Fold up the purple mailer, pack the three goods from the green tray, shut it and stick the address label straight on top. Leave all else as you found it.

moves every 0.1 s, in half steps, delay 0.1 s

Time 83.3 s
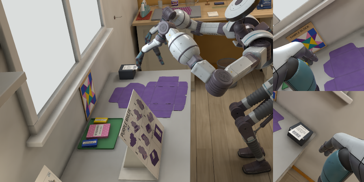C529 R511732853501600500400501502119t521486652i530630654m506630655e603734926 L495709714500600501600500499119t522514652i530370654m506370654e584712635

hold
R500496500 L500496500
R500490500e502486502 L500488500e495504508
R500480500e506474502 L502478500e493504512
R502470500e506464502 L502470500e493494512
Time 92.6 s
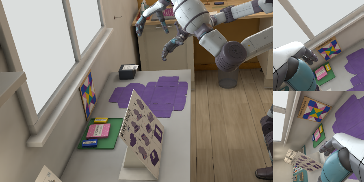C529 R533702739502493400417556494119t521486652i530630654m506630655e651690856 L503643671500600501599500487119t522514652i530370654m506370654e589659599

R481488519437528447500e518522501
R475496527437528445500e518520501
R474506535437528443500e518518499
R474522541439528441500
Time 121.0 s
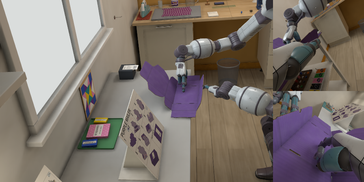C529 R548780757497599486475486404000t544596618i539639649m507550581e657732825 L589784703490596527534529410031t572372592i537326623m510317630e681741587

Ri502489503 L452488506i501494493m492486484
L456498504500496498500m491495495
Ri502488504 L460502504496496496500m492499499
Ri502486504 L462502502490496494500i500501500m493502503
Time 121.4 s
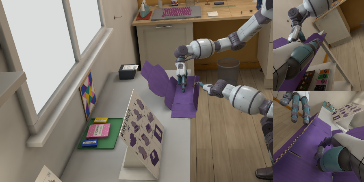C529 R548780757497599487475486404000t544596618i539639648m507550581e657732824 L580781704489596527533530410037t572372592i537326624m508304615e674742589

L472504499490496494500i500501500m494502504
Ri502485505 L484502499m494502504
L494502500498498498500i500494493m495503505
Ri502485505 Lm495504505
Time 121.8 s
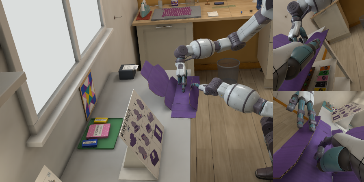C529 R548780757497599487475486404000t544596618i540638648m507550581e657732824 L575781705491597523534524409034t572372592i537329627m506305618e668742592

Ri502485505
L496504498i500501500m496504505
Ri502484505 Li500501500m496505506
Lm496505507
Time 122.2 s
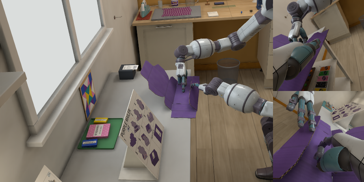C529 R548780757497599487475486404000t544596618i540638649m507550581e657732824 L575781705491597523534525409035t572372592i537326624m505307620e668742592

Ri502483505 Li501494493
L508500496496496496500m497503505
L530488493494496494500m497505506
Ri502483506 L550484490492496494500m498504505
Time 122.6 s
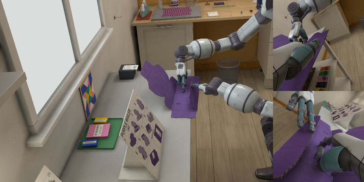C529 R548780757497599486474486404000t544596618i540637649m507550581e657732824 L576780705491597522534524409035t572372592i537326624m504308623e668742591

L560490489i500501500m499503503e541496480
Ri501483506 L563502487m500502502e549494480
Ri501483505 L563508485e551490476
Ri501484505 L552504466498500498500i501494493m501502502e546474458
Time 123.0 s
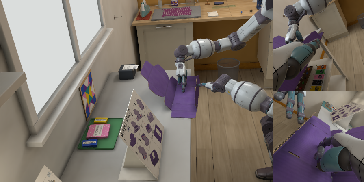C529 R548780757497599486474486404000t544596618i540637650m507550581e657732824 L588778702492598519536521409032t572372592i537328626m503311627e677740587

L537496428m502500499e539450432
L519488397498500498500m502499498e532426412
L511486385498500496500i500500499m502498498e526414407
Ri501484504 L507486384496500496500i500500499m501498499e522404409
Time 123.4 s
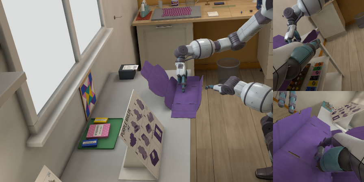C529 R548780757497599486474486404000t544596618i540637650m507550581e657732824 L597777688492598518536519409033t572372592i538325622m505312627e686731573

L507486384i500501500e520396415
L502486410496500498500i500495494e515416437
Ri501484504 L500496456
hold
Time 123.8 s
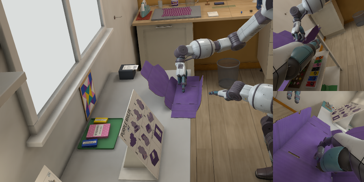C529 R548780756497599486475486404000t544596618i540636649m507550581e657732824 L598773665493598516536517408033t572372592i537328626m506310626e691710556

L498502502
Ri501484505 Li500501500m500500499
Ri501483505
hold
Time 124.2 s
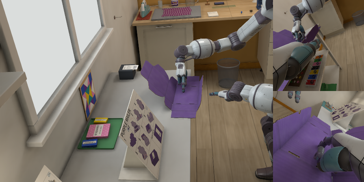C529 R548780757497599486475486404000t544596618i540637649m507550581e657732824 L598773664494599515536517408034t572372592i537326624m506310626e691710556

L500502500i501494493
Ri501483506 L500504500
Lm500500501
Ri500482506 Li500501500
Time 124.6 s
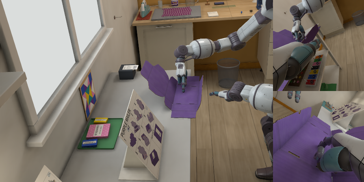C529 R548780757497599486475486404000t544596618i540637649m507550581e657732824 L599774664494599515536516408034t572372592i537326624m506310625e691709555

L498500500i500500499
Ri501483505 Li501496495
Lt501503503i502496496m500507507
Lt499511513i503508507m500563531
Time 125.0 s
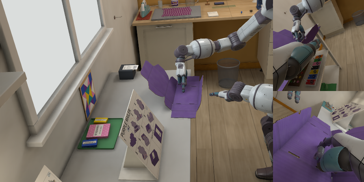C529 R548779756497599486475486404000t544596618i540636650m507550581e657732824 L599774664494599515536516408033t572372592i537327626m506310626e691709555

Lt492519520i502530523m501622508
Lt480525520i502528521m501627449
Ri501484504 Lt475519513i501527516m501576425
Lt481513506i500513506
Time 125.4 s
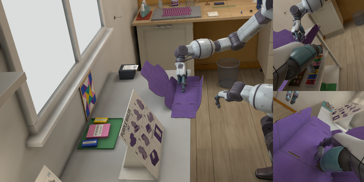C529 R548779757497599486475486404000t544596618i540636650m507550581e657732824 L599774664494599515536516408000t563390611i540349642m507430636e691709555

Ri500483504 Lt490505502i500509504
Lt498504502m500500495
R506524504 L490502496502502500500t500503500i500502501
L457502470508504502500
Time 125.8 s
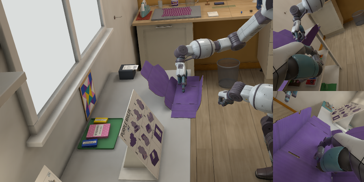C529 R548780756497599486475486404000t544596618i540636649m507550581e657732824 L599774664494599515536516408000t544401617i540363649m507450582e691709555

L417504442516504505500e480498499
L394504427520504507500e479518513
L391506429520506505500e471542531
L390498451510510504500e446554545
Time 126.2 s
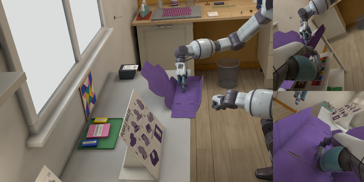C529 R548780756497599486475486404000t544596618i540637649m507550581e657732824 L584774654491596525533527409000t545404617i540364650m507450580e687710556

Ri501483505 L389494475500514502500
Ri501483505 L394488505490518498500e395546557
L399482527480520497500e388554579
Ri501482506 L406480544474520497500e383562602
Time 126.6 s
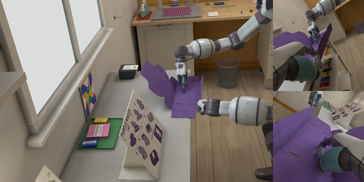C529 R548780756497599487475486404000t544596618i540636649m507550581e657732824 L562772647492595529523530408000t545404617i540364650m507450580e671721566

L403476559472522497500e372560626
L412482578472520495500e372550638
L441490605480512497500e405532615
L476504619488504499500e446522583
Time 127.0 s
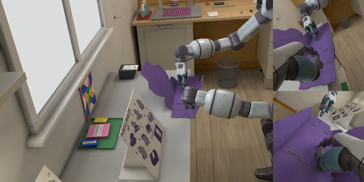C529 R548779756497599486475486404000t544596618i540636650m507550581e657732824 L543768659499599514508514401000t545404617i540364650m507450580e645733592

L498516618e471524565
L503524604
L503540566
Ri501483505 L501548532
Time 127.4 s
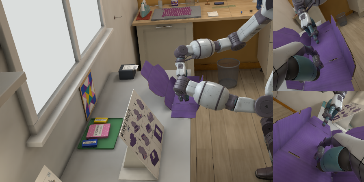C529 R548780757497599486475486404000t544596618i540636650m507550581e657732824 L540770680500600509506509401000t545404617i540364650m507450580e636738607

L500544510
L500532502
L498526500
Ri500483504 L500528500
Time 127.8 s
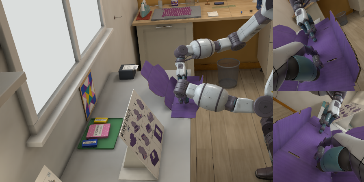C529 R548779757497599486475486404000t544596618i540636650m507550581e657732824 L540778687500600509506509401000t545404617i541363649m507450580e638740610

L500526502
R502526504i501483504 Li499504502
R496524506512492499500 L498520506492498500500
R490524508512490499500 L498520508490496500500i498506503
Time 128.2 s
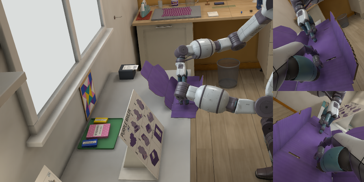C529 R548780756497599486475486404000t544596618i540636649m507550581e657732824 L540780686500599513506513401000t545404617i541361648m507450580e639740611

R486524511512490497500 L498520510490494500500
R485524513514492497500 L498520510490492500500i498505502
R485522513514492497500 L496522510488492501500i497504502
R485522513 L496522508488492501500
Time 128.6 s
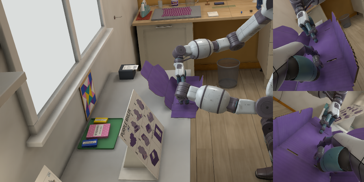C529 R546780757498599486480486403000t544596618i543637649m507550581e653731823 L540779687499599514509514401000t545404617i542364650m507450580e640741611

R489522513512496499500i496481506
L496518506i496503501
L496502506
R494522508512502499500 L496486504i495502501
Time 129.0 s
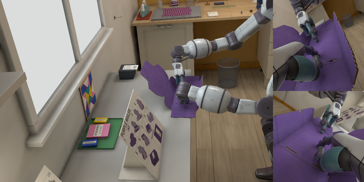C529 R544780758498599486483486402000t544596618i545637649m507550581e651730822 L541779688499599514511514402000t545404617i542365650m507450580e640742611

Ri494480506 L494472502
L496468502i499499500
Ri493479506 L498482500i502498499
Ri492480506 Li503498499
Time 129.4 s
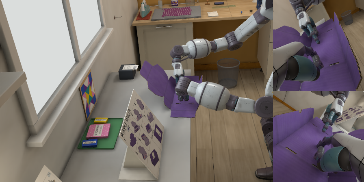C529 R544780758498599486483486402000t544596618i545637649m507550581e651730822 L540774688498599510512510401000t545404617i537366651m507450580e638740610

R500524508i492480506 Li502498499
Ri492480506
Ri491480506 L498504502
L498504500
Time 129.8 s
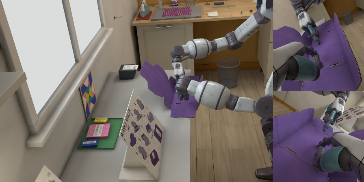C529 R544779758498599486484486402000t544596618i543636650m507550581e651730822 L540773688498600509512509401000t545404617i540364650m507450580e638740610

Ri491480506 L478506467504498500500
Ri493481505 L452510420512492501500
L437512387520488501500
L434514381520488501500e501488480
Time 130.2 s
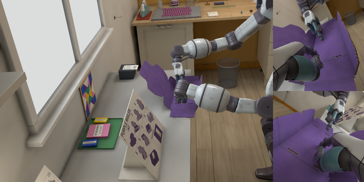C529 R544779758498599486484486402000t544596618i539636650m507550581e651730822 L534773677497599515516515402000t545404617i540364650m507450580e638739607

L427514403516490503500
R496526508 L419516434512492503500
Ri495482504 L417522472508496502500
Ri495482504 L420522506502498500500
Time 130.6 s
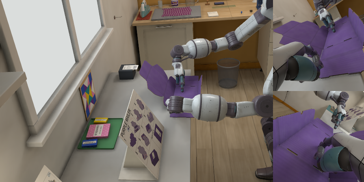C529 R544779758498599486484486402000t544596618i539635650m507550581e651730822 L519775659494596527522528406000t545404617i540364650m507450580e634735606

Ri495483504 L433520531
L454518544
L480518553
L503514556
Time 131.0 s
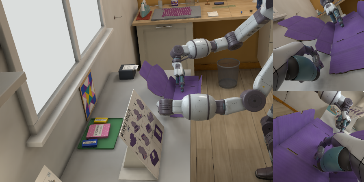C529 R544780758498599486484486402000t544596618i540636649m507550581e651730822 L507779665494596528522528407000t545404617i540364650m507450580e622731614

L520510547
Ri495483505 L529506531i501500500
L533496512
L536484498
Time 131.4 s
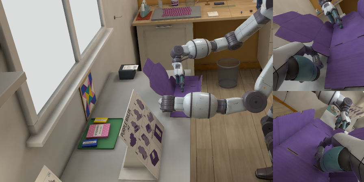C529 R544780758498599486484486402000t544596618i540636649m507550581e651730822 L512780673494596527522528407000t545404617i539364650m507450580e625734617

L538476498
L536472506i501500500
L535476518
L531478527
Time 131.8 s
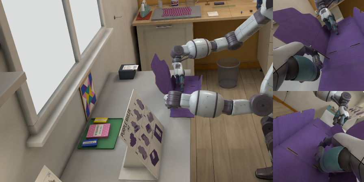C529 R544780758498599486484486402000t544596618i540636649m507550581e651730822 L520774674493596527522527406000t545404617i540364650m507450580e632737612

L528486537
Ri495483506 L520490543
L514496547i501498499
L508504550i501497499
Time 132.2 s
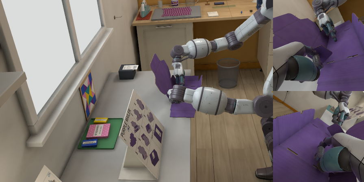C529 R544780758498599486484486402000t544596618i540636650m507550581e651730822 L526770680493596527522527406000t545404617i540366650m507450580e636739612

Ri496484505 L500512550
Ri496483505 L492516548i501497499
L486518541
Ri496483504 L483520531i500499499
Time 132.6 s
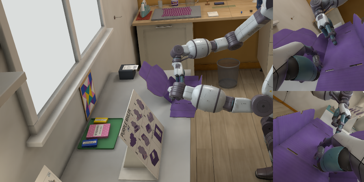C529 R544779758498599486484486402000t544596618i540636650m507550581e651730822 L526772692494596527522528406000t545404617i541363649m507450580e636741616

Ri495484504 L487516519
Ri495485504
Ri495484504
Li499500500
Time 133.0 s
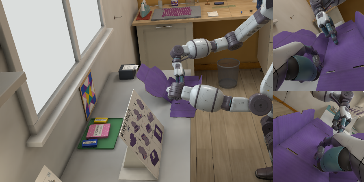C529 R544780758498599486484486402000t544596618i540636650m507550581e651730822 L525774695494596527522528406000t545404617i541363649m507450580e634741620

hold
Li499501501
hold
hold
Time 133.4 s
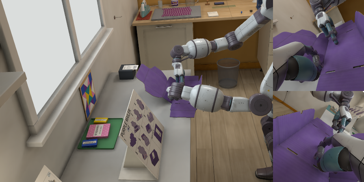C529 R544780758498599486484486402000t544596618i540636649m507550581e651730822 L525774695494596527522528406000t545404617i540363649m507450580e634741620

Ri495484505 L496504502
L494506502
Li499501500
hold
hold
